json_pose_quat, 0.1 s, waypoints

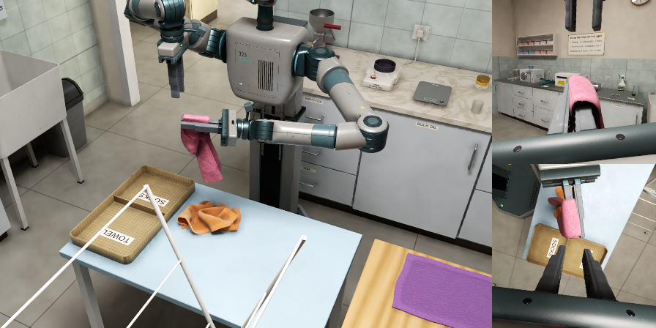R 629 -38 1369, 0 0 -100, 98 20 0, 30. L 633 -20 1258, 47 -87 14, -88 -45 17, 5. Base. Camera 1766 738 2092, -73 -35 -59, -43 90 0
{"right": {"position": [0.629, -0.038, 1.369], "rotation": [0.001, -0.632, -0.775, -0.002], "gripper": 0.030}, "left": {"position": [0.633, -0.020, 1.258], "rotation": [0.440, 0.591, -0.285, 0.614], "gripper": 0.005}, "base": [0.000, 0.000, 0.000]}

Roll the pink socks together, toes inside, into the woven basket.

{"right": {"position": [0.629, -0.037, 1.369], "rotation": [0.000, -0.633, -0.774, 0.000]}, "left": {"position": [0.633, -0.019, 1.257], "rotation": [0.541, 0.650, -0.157, 0.510], "gripper": 0.000}, "base": [0.000, -0.001, -0.001]}
